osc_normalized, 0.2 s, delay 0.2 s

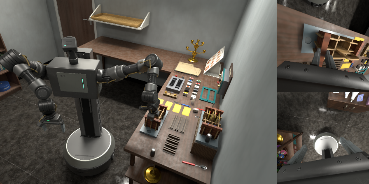R 455 -35 161, 0 0 -100, 0 -100 0, 110. L 257 615 134, -33 7 -94, -88 34 34, 17. Base. Camera 1221 489 1063, -81 0 -58, -4 100 6

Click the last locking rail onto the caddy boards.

[0.000, 0.000, 0.000, 0.000, 0.000, 0.000, -1.00, -0.008, -0.005, -0.019, 0.000, 0.000, 0.000, 0.99, 0.000, 0.000, 0.000]
